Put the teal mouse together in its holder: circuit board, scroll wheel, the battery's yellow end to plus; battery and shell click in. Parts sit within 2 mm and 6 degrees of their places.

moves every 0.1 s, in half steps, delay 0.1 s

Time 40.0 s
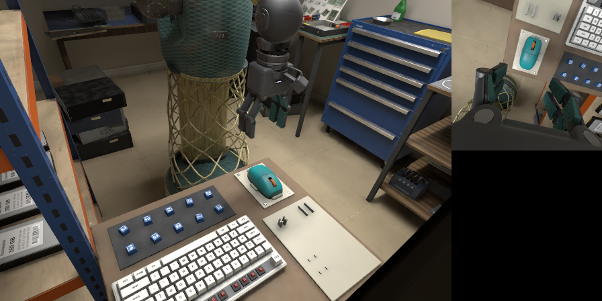C538 R527584384500600500415500447080e477444456

R500500502
hold
hold
hold
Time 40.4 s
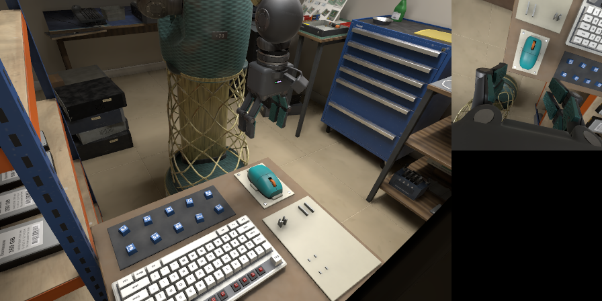C538 R527584384500600500415500447080e477444456

hold
hold
hold
hold
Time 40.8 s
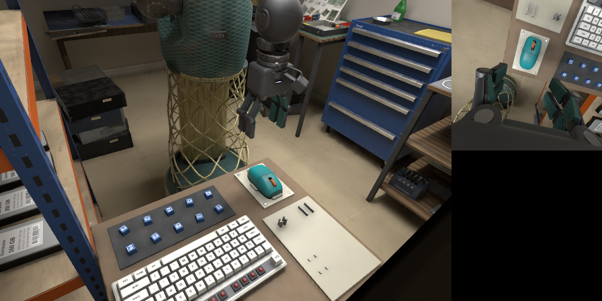C538 R527584384500600500415500447080e477444456

hold
hold
hold
hold
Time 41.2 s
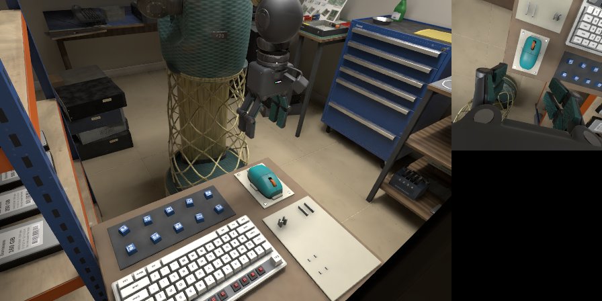C538 R527584384500600500415500447080e477444456

done
